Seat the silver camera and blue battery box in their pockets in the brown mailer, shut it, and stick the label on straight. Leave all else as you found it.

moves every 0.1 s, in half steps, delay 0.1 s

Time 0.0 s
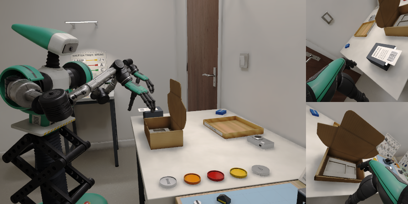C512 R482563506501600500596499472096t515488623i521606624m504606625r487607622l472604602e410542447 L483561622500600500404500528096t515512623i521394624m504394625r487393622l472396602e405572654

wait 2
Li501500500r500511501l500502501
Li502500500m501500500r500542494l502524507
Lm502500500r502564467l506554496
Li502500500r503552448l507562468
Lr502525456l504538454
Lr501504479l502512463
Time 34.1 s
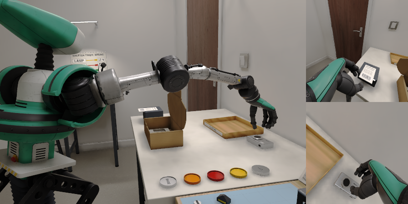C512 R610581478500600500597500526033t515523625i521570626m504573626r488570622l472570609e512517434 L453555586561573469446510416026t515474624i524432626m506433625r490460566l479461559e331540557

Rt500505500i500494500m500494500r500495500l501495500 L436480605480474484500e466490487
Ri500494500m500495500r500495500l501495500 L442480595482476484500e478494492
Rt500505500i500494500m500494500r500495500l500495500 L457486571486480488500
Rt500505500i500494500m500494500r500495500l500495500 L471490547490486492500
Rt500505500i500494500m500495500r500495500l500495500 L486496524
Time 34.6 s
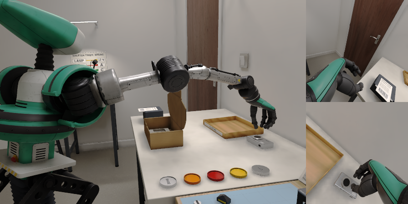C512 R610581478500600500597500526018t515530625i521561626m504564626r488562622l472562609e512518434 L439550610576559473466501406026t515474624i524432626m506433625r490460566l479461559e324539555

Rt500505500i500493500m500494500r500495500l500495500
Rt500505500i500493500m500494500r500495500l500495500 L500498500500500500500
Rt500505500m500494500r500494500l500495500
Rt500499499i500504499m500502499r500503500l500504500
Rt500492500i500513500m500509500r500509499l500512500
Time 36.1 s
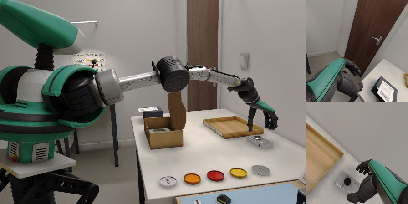C512 R610583478500600500597500525075t515502624i521592626m504591625r488592622l473591608e512518434 L438549612577558473467501406026t515474624i524432626m506433625r490460566l479461559e324539554

R498504500
R498504500500502500500
R498504500
R500504500
R500504498
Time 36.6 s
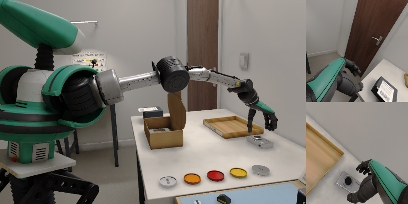C512 R609585478500600500597500524075t515502624i521592626m504592625r488592622l473591609e512518434 L438549612577558473467501406026t515474624i524432626m506433625r490460566l479461559e324539554

R500504498
R498504498
R498504500
hold
R500502500
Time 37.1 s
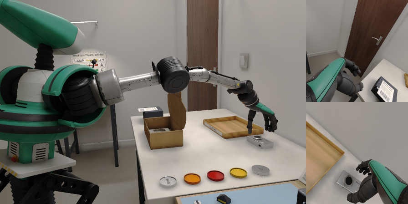C512 R609586478500600500597500524075t515502624i521592626m504592625r488592622l473591609e512518434 L438549612577558473467501406026t515474624i524432626m506433625r490460566l479461559e324539554

hold
hold
hold
R498510500
R498524500
R500534500
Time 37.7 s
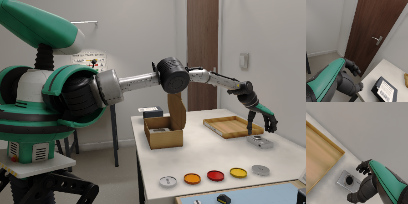C512 R609588478500600499597500524075t515502624i521592626m504592625r488592622l473591609e512519434 L438549612577558473467501406026t515474624i524432626m506433625r490460566l479461559e324539554

R502536500
R500534500
R498528500
R500514500502502500500
hold
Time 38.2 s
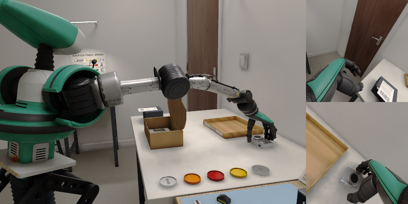C512 R609596478500600499597500524075t515502624i521592626m504592625r488592622l473591609e513524435 L438549612577558473467501406026t515474624i524432626m506433625r490460566l479461559e324539554

R500498500500500500500
Rt500503500i500498500m500497500r500497500l500497501
Rt500505500i500496500m500495500r500495500l500495501
Rm500495500l500496500
Rt500505500i500496500m500495500r500495500l499499499
Rt500504500i500496500m500495500r500495500l499502499
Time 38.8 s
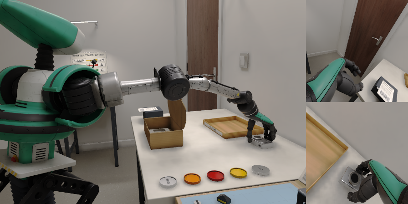C512 R609596478500600500597500524069t515505624i521589626m504588625r488589622l473585610e513525436 L438549612577558473467501406026t515474624i524432626m506433625r490460566l479461559e324539554

Rt500504500i500496500m500495500r500495500l499503498
Rt500504500i500496500m500495500r500495500l499508498
Rt500504500i500496500m500499500r500495500
Rt500504500i500496500m500501500r500495500
Rt500504500i500495500r500495500
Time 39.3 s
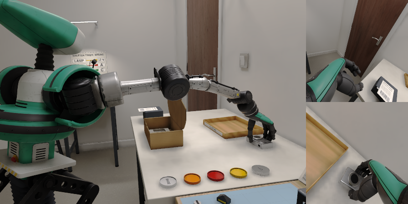C512 R609596478500600500597500524056t515511624i521583626m504581625r488581622l473588610e513525436 L438549612577558473467501406026t515474624i524432626m506433625r490460566l479461559e324539554

Rt500499500i500495500r500501500
Rt500502500i500499500m500499500r500499500
Rt500510499i500497499m500497499
Rt500518498i500494499m500495499r500498500l500499500
R500498500t501519497i500492499r500497499
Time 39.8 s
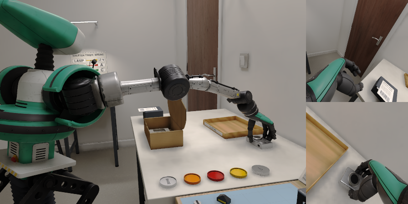C512 R609596478500600500597500524054t516512624i521580626m504582625r488580622l472591609e513525436 L438549612577558473467501406026t515474624i524432626m506433625r490460566l479461559e324539554

R500484500i500490499m500495500
R500466500i500489499l500498500
R500444498t500517498
R498434498
R498442498l500498500
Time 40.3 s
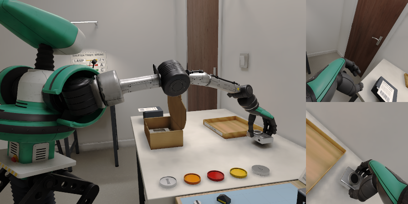C512 R610589478500600500597500524051t516514624i521580625m504580625r487579621l472587609e513521434 L438549612577558473467501406026t515474624i524432626m506433625r490460566l479461559e324539554

R500458500
R500478500
Rt499518497l500499500
hold
hold
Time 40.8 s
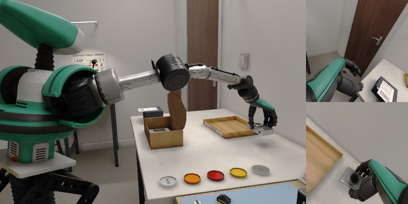C512 R609581478500600500597500524051t516514624i521580625m504580625r487579621l472585609e512516433 L438550612577558473467501406026t515474624i524432626m506433625r490460566l479461559e324539554

R488486490l500499500
R474474479
R457458465e483418444
R441450453500502500500
R429440443l500499500
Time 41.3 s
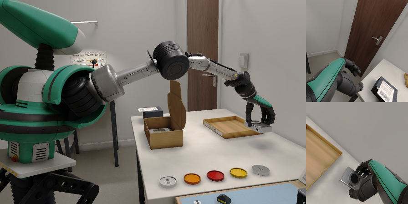C512 R603576473500600500597500524051t516514624i521580625m504580625r487580621l472584609e511506426 L438549612577558473467501406026t515474624i524432626m506433625r490460566l479461559e324539554

R421438436e456422407
R413446436498502502500e446434405
R405464438498504502500e444450405
R399494442498504502500e446466411
R395518450500506502500e450478421
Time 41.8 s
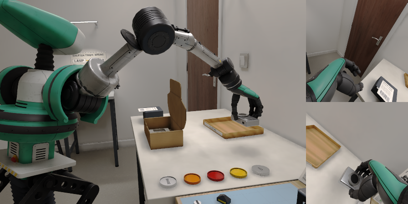C512 R581564457501600500598499521051t515514624i521580625m504580625r487580621l472583609e498486403 L438549612577558473467501406026t515474624i524432626m506433625r490460566l479461559e324539554

R395534454498506504500e453490429
R397540456498506502500e459502429
R397544458498506502500e459506435
R397542458e459506443
R405540462498504502500e459500459
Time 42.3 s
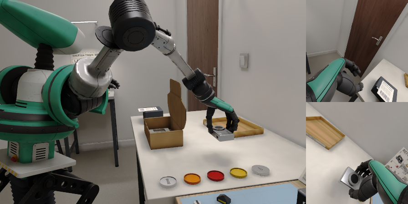C512 R554573446501600500599499517051t515514624i521580625m504580625r487580621l472583609e485484383 L438549612577558473467501406026t515474624i524432626m506433625r490460566l479461559e324538554

R419534466498506502500e465502465
R439526473e475512467
R458516481e482510476
R478508490e492502490
Re498498500
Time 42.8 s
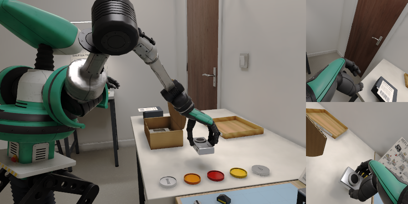C512 R537581440500600500599500514051t515514624i521580625m504580625r487580621l472583609e477485374 L438549612577558473467501406026t515474624i524432626m506433625r490460566l479461559e324539554

hold
hold
R502498502
R504498504 B500501497
R508500510500498500500 B499503494
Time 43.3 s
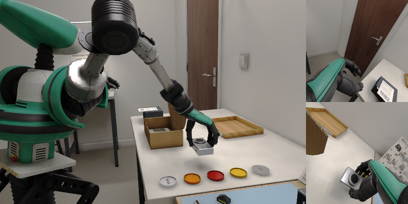C512 R537581440500600499599500514051t515514624i521580625m504580625r487580621l472583609e477485374 L438549612577558473467501406026t515474624i524432626m506433625r490460566l479461559e324539554

R510498516500496500500 B499506490
R512498522500494500500 B499508487
R514498524500494498500 B499509484
R517498530500492498500 B498510482
R519498530502492500500 B498511480
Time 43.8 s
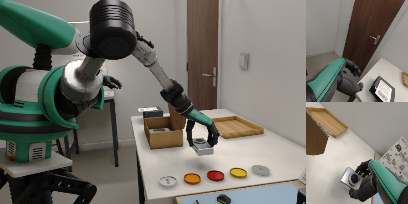C512 R537581440500600499599500514051t515514624i521580625m504580625r487580621l472583609e476488373 L442550612576558470463501407026t515474624i524432626m506433625r490460566l479461559e325539558

R519498532502492500500 B498512479
R521498536500492500500 B498513478
R523498538500490500500 B498513477
R521498536500490500500 B498513476
R521498534500490498500 B498513477
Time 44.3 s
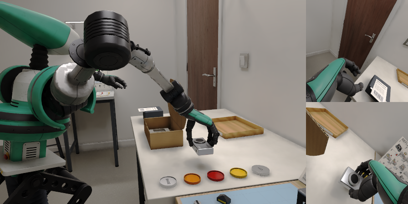C512 R537581440499600500599501514051t515514624i521580625m504580625r487580621l472583609e473494371 L449549610574558465456501410026t515474624i524432626m506433625r490460566l479461559e329539566

R519498532500492498500 B498512478
R519498530502492500500e526520511 B498511480
R517500528502494500500m500495498r501497500l500499500 B498510482
R516500524500494500500 B498509484
R512498520500494498500 B499507487
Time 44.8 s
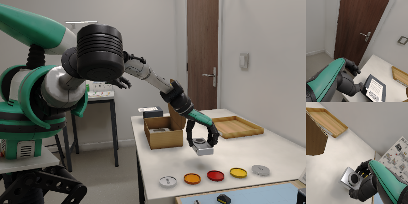C512 R536581440500600500599500514051t515514624i521580625m504580625r488580621l472582609e469500369 L457549608570558459449501414026t515474624i524432626m506433625r490460566l479461559e333538573

R510498514 B499505490
R506498508 B499504494
R502498504
R498498502500498500500
hold
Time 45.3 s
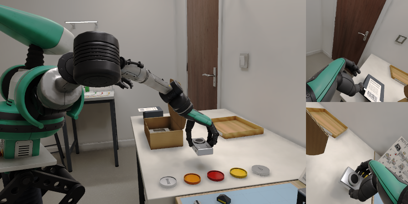C512 R536581440500600500599500513051t515514624i521580625m504580624r488580622l472582609e467503369 L460549607569558457447501415026t515474624i524432626m506433625r490460566l479461559e335538576

hold
hold
hold
R482492504
R462484507
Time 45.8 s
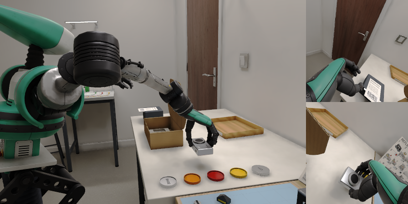C512 R536581440500600500599500514051t515514624i521580625m504580624r488580622l472582609e467503369 L460549607569558457447501415026t515474624i524432626m506433625r490460566l479461559e335538576

R438474511500498500500
R422468516
R413466528500498500500
R417470542500498502500e486476502
R431476563500498502500e518496518
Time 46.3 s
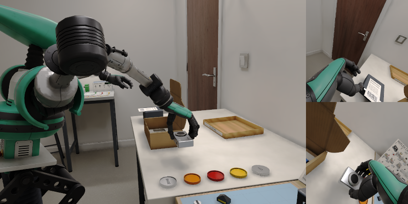C512 R518574445501600500599499515051t515514624i521580625m504580624r488580622l472582609e461496367 L459549607569558457447501415026t515474624i524432626m506433625r490460566l479461559e335538576

R444482583e547504539
R458486595e559488567
R468490601e550458595
R476492608e538444615
R480494610502498500500e530454619
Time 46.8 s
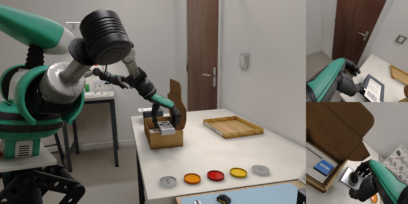C512 R507570464500600499599500516051t515514624i521580625m504580624r488580622l472582609e470491381 L460549607569558457447501415026t515474624i524432626m506433625r490460566l479461559e335538576

R484496612e536484609
R488498610e544516597
R492500608e546536593
R494500608e540542591
R492500610e534548591
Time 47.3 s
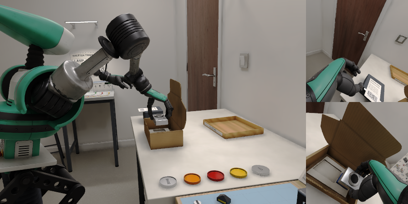C512 R503570493500600499599500516051t515514624i521580625m504580624r488580622l472582609e480489410 L460550607569558457447501415026t515474624i524432626m506433625r490460566l479461559e335538576

R492504606e528556591
R500522586e533580569
R511542562502498500500t501518497i499490499r499498500l500499500e535606547 Le500500500
R515562530e527596527
R514566510e516566510
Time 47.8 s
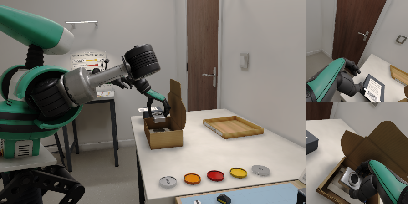C512 R502574517500600499599500517051t515514624i521580625m504580624r488580622l472582609e489507430 L459549607569558457447501415026t515474624i524432626m506433625r490460566l479461559e335538576

R506556500e508542506
R502544498e506534502
R500526498
hold
hold
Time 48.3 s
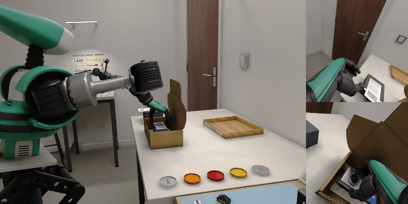C512 R504588518500600500599500517051t516514624i520580625m504580624r487580622l472581609e492519431 L460550607569558457447501415026t515474624i524432626m506433625r490460566l479461559e335538576

hold
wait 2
R500496500 L500504500e504514500
R500494500e502506500 L500514500e508540500
Rt499517498r501497500l500499500e506514498 L500526500e512566500
R500498500e508520498 L500532502e514576500
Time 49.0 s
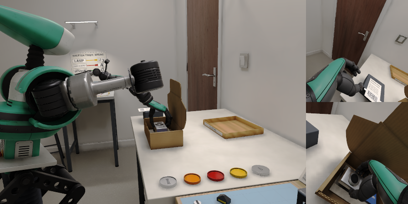C512 R504587518500600500599500517051t516514624i520580625m504580624r487580622l472581609e492519431 L460551607569558457447501415026t515474624i524432626m506433625r490460566l479461559e336542576

R500498500e508522498 L500528500e514576498
R500498500e508518498 L500516500e516568498
Rt500518497m501495500l500499500e504512500 L498504498e518556496
L498496498e514536494
hold
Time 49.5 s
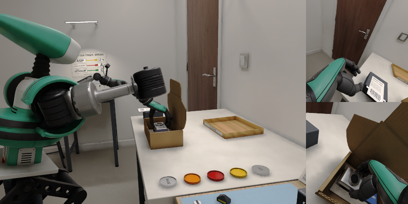C512 R504588518500600500599500517051t515514625i520580625m504580625r488580622l472580609e494524431 L460557607569558457447500415026t515474624i524432626m506433625r490460566l479461559e340560576

hold
Ri500490499m500495499l500498500
L500502500
R502504500498502500500
R502512498
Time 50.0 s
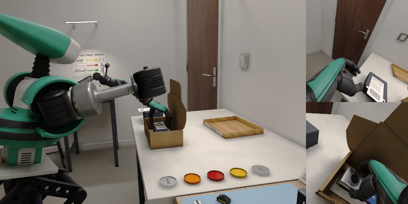C512 R504588518500600500599500517051t515514624i521580625m504580625r488580622l472578609e494524431 L460556607569558457447501415026t515474624i524432626m506433625r490460566l479461559e341562575

R500520498l500498500e498494506
R500522498e498492504
R500518498e498494506
R500518498
R500512500t500509499i500495499m500498499r500498500
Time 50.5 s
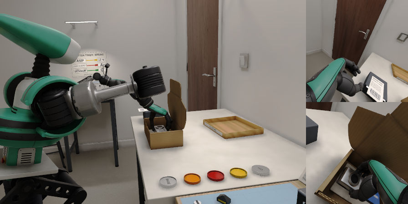C512 R504593518500600499599500516051t515514624i521580625m504580625r488580622l472576609e493523432 L460557607569558457447500415026t515474624i524432626m506433625r490460566l479461559e341562575

R500508500t500499500i500499500m500499500r500499500
Ri500501500m500501500r500501500l500501500
Rt500499500i500502500m500502500r500502500l500503500
Rt500499500i500503500m500503500r500503500l500504500
Rt500498500i500503500m500503500r500504500l500504500
Rt500493500i500507500m500505500r500506500l500510500
Ri500507500l501508500
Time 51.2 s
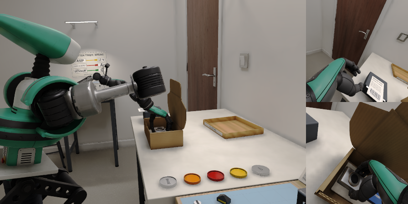C512 R504594518500600500599500516057t515511624i521582625m504583625r488583622l472580609e493524433 L460556607569558457447501415026t515474624i524432626m506433625r490460566l479461559e341562575

Rt500494500i500507500l501505500
Rt500498500l501501500
R500500498t500501500i501502500l500501500
Ri500499500
Rt500505500i500497500m500499500l500501500
Rt500512500i500494500m500497500
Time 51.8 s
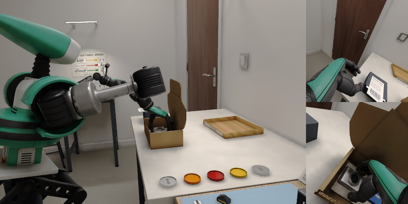C512 R504594518501600499599500516068t515505624i521590625m504587625r487587622l473589609e493524432 L460556607569558457447501415026t515474624i524432626m506433625r490460566l479461559e341562575

R500500500t501518499i500491500m500495500
Rt500513499m500497500
Rt500493500i500502500m500502500
Rt499489500i500504500m499504500
Rt500488500
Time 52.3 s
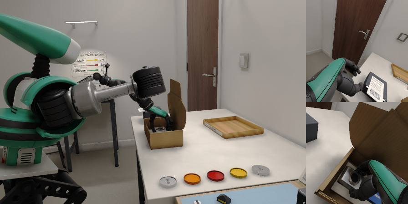C512 R504594518500600499599500516054t515515624i521584625m504584625r487587622l473589609e493524432 L460556607569558457447501415026t515474624i524432626m506433625r490460566l479461559e341562575

Rt500491499
Rt500498500
R500490500t500502500m500500501
R500472500i500501500
R498446500t500503500
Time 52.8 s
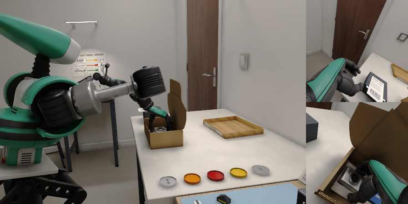C512 R504594518501600499599500516069t515503624i521587625m504587625r487587622l473589609e493524432 L460556607569558457447501415026t515474624i524432626m506433625r490460566l479461559e341562575

R494424498i500499500
R486414482t500505500i500495500m500495499r500496500l500496500
R479420456500498500500t500506500
R482438422500496500500i500495500m500495500r500496500l500496500e500484416
R492454396498494502500t500505500i500495500m500496500r500495500l500496500e500504390
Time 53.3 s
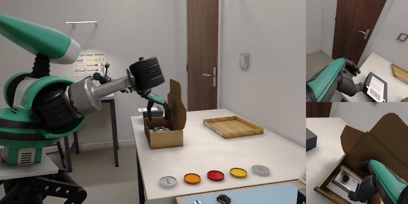C512 R502578516501600500599499516062t515508624i521585625m504585625r488585622l473586610e492515426 L460557607569558457447501415026t515474624i524432626m506433625r490460566l479461559e341562575

R502466380498494502500t500504500i500497500m500499500
R509470376500492500500t500501500m500498500r500498500l500499500
R511474376500492500500t500505500i500494500m500493500r500495500l500495500
R516474378498492502500t500510500i500489500m500488500r500490500l500490500
R524476378498492502500t500511500i500489500m500489500r500488500l500490500
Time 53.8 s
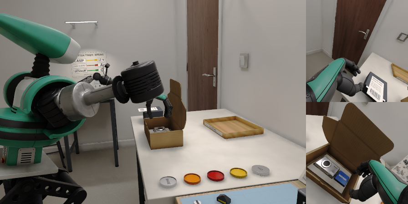C512 R502566485501600501597499523049t515514624i521579625m504579625r488579622l473581610e488519393 L460557607569558457447501415026t515474624i524432626m506433625r490460566l479461559e340562575

R530480379498492502500t500502500i500499500m500499500r500494500
R534482385498492500500t500507498i500496499m500498499r500497500l500497500
R534484395498494500500t500502500i500498500m500498500
R530486415498494500500t500502500i500497500m500498500
R523490438t500507499i500495499m500497500
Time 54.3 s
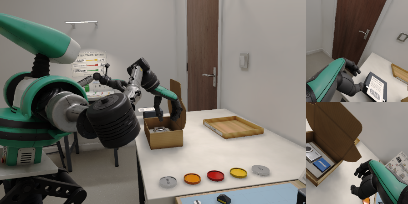C512 R509561455500600500596500530028t515526623i521568625m504569625r488569622l473571610e472537366 L460556607569558457447501415026t515474624i524432626m506433625r490460566l479461559e340562575

R513494464500498500500t500499500i500499500m501500500
R504498484t500505499i500497499m500498499
Rt500497501i500502501m500500501
hold
Rm500500501
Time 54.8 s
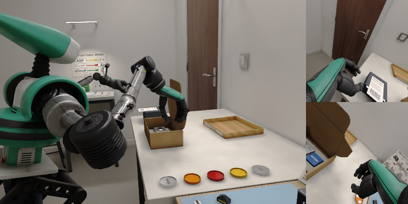C512 R513560446500600500595500532024t515528624i521566625m504567625r488568622l473570610e466543362 L460556607569558457447501415026t515474624i524432626m506433625r490460566l479461559e340562575

B500502497
B498506488
B496512475
B495519462
B494526451
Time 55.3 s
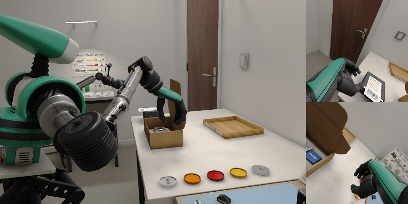C512 R509560441500600500596500527026t515526624i521567626m504567626r488568622l473570610e461543360 L465556604567558453442501418026t515474624i524432626m506433625r490460566l479461559e343562577

B492531440
B491535432
B491539426
R500498500 B491541422
B491541420
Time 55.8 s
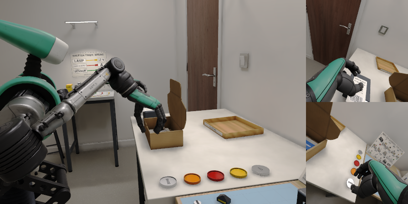C512 R489560421500600500600500503026t515526624i521567626m504567626r488568622l473570610e426543354 L484556590554558439425501434026t515474624i524432626m506433625r490460566l479461559e358562592

B491540422
B491538426
B492535432
B493531440
B493526450
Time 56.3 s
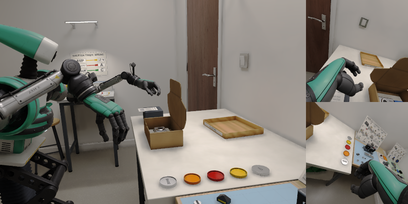C512 R462559405500600500597500477026t515526624i521567626m504567626r488568622l473570610e382543357 L502556570536558427410501456026t515474624i524432626m506433625r490460566l479461559e382562604

B495519462
B497512475
B498506488
hold
hold
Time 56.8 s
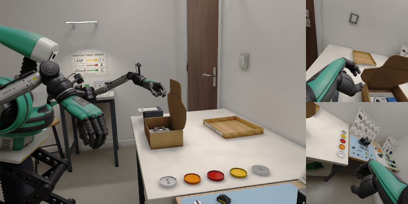C512 R451560401500600500594500467026t515526624i521567626m504567626r488568622l473570610e363543362 L507557561528558424406500465026t515474624i524432626m506433625r490460566l479461559e393562608

hold
hold
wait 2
Re506514502
hold
Re510522502
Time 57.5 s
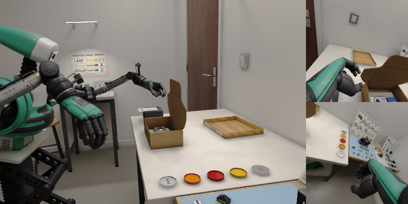C512 R451559401500600500594500467026t515526624i521567626m504567626r488568622l473570610e364544362 L507557561529558424406501465026t515474624i524432626m506433625r490460566l479461559e393562608

Re510522502
Re510524502
Re514524504
R498500498e516528506
Re514532506
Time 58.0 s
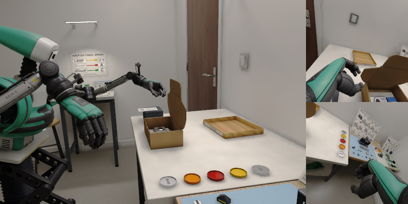C512 R451559401500600500595500467026t515526624i521567626m504567626r488568622l473570610e367549363 L507557561529558424406501465026t515474624i524432626m506433625r490460566l479461559e393562608

Re518534508
Re524540512
Re528546515
Re532548519
Re534550523
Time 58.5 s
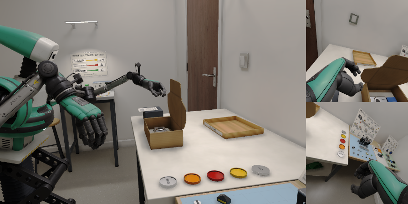C512 R451559401500600500595500467026t515526624i521567626m504567626r488568622l473570610e372559365 L507557561529558424406501465026t515474624i524432626m506433625r490460566l479461559e393561608

hold
Re510512508
hold
hold
hold
